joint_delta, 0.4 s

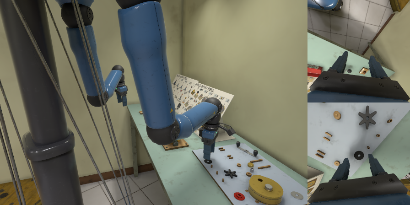R joints -9 6 88 0 -94 -101, 468 -155 56, 0 0 -100, -94 -34 0, 58. L joints 43 7 105 0 -104 -45, 390 504 163, 11 10 -99, 2 99 10, 64. Torso joints 787. Base. Camera -166 -581 527, 58 76 -30, 79 -61 -3

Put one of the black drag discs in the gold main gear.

R498500480500520502486 B500500500
